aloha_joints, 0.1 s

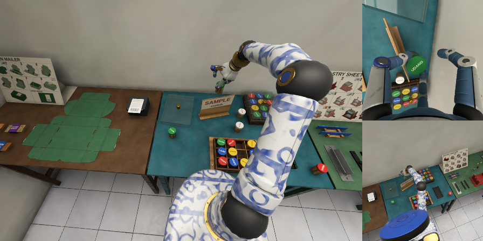R joints 25 41 29 78 -5 46 20, 683 -2 244, 33 24 -91, 89 -41 22, 55, tips 0 -33 147, 38 22 147, -26 16 147. Torso joints 581. Base. Camera 13 157 796, 58 5 -81, 8 -100 0
[0.435, 0.721, 0.514, 1.363, -0.079, 0.795, 0.345, 0.39, 0.000, -0.033, 0.147, 0.038, 0.022, 0.147, -0.026, 0.016, 0.147, 0.581, 0.000, 0.000, 0.000]

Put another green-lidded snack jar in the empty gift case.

[0.573, 0.607, 0.568, 1.558, -0.020, 0.753, 0.246, 0.28, 0.000, -0.025, 0.145, 0.037, 0.021, 0.147, -0.019, 0.006, 0.144, 0.581, 0.000, 0.000, 0.000]
